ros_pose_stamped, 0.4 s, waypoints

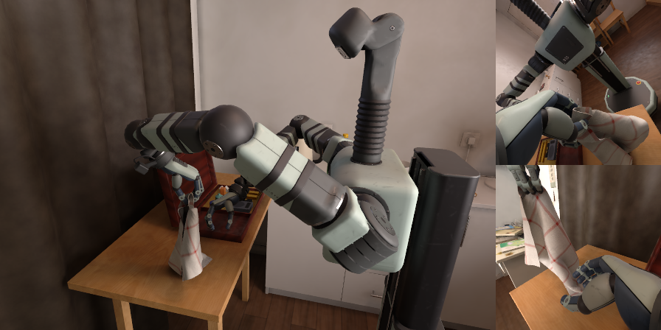R 439 -70 129, -19 71 -67, 96 28 2, 34, tips 13 16 104, 18 63 105, 3 63 105, -10 63 102. L 472 70 279, -1 0 -100, 88 47 -1, 1, tips 13 -36 102, 17 -48 104, 4 -50 104, -11 -47 102. Base. Camera 147 720 637, 24 -91 -34, -97 -25 1
right_pose: {position: {x: 0.4392, y: -0.0702, z: 0.1294}, orientation: {x: -0.548, y: -0.733, z: -0.248, w: 0.318}}
right_gripper: {position: 0.0338}
right_thumb: {thumb_x: 0.0127, thumb_y: 0.0163, thumb_z: 0.1045}
right_index: {index_x: 0.0180, index_y: 0.0628, index_z: 0.1051}
right_middle: {middle_x: 0.0034, middle_y: 0.0627, middle_z: 0.1054}
right_ring: {ring_x: -0.0101, ring_y: 0.0631, ring_z: 0.1018}
left_pose: {position: {x: 0.4721, y: 0.0699, z: 0.2790}, orientation: {x: -0.516, y: -0.857, z: 0.003, w: 0.005}}
left_gripper: {position: 0.0005}
left_thumb: {thumb_x: 0.0134, thumb_y: -0.0359, thumb_z: 0.1016}
left_index: {index_x: 0.0174, index_y: -0.0484, index_z: 0.1038}
left_middle: {middle_x: 0.0037, middle_y: -0.0496, middle_z: 0.1040}
left_ring: {ring_x: -0.0107, ring_y: -0.0469, ring_z: 0.1021}
base: {forward: 0.0000, left: 0.0000, turn_left: 0.000}

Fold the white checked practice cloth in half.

right_pose: {position: {x: 0.4054, y: -0.0352, z: 0.1320}, orientation: {x: -0.584, y: -0.679, z: -0.294, w: 0.333}}
right_gripper: {position: 0.0342}
right_thumb: {thumb_x: 0.0127, thumb_y: 0.0156, thumb_z: 0.1045}
right_index: {index_x: 0.0180, index_y: 0.0627, index_z: 0.1051}
right_middle: {middle_x: 0.0034, middle_y: 0.0628, middle_z: 0.1054}
right_ring: {ring_x: -0.0102, ring_y: 0.0635, ring_z: 0.1018}
left_pose: {position: {x: 0.4529, y: 0.0810, z: 0.2763}, orientation: {x: -0.600, y: -0.800, z: 0.003, w: 0.006}}
left_gripper: {position: 0.0001}
left_thumb: {thumb_x: 0.0135, thumb_y: -0.0380, thumb_z: 0.1007}
left_index: {index_x: 0.0173, index_y: -0.0465, index_z: 0.1036}
left_middle: {middle_x: 0.0037, middle_y: -0.0492, middle_z: 0.1039}
left_ring: {ring_x: -0.0107, ring_y: -0.0472, ring_z: 0.1020}
base: {forward: -0.0001, left: 0.0001, turn_left: 0.000}
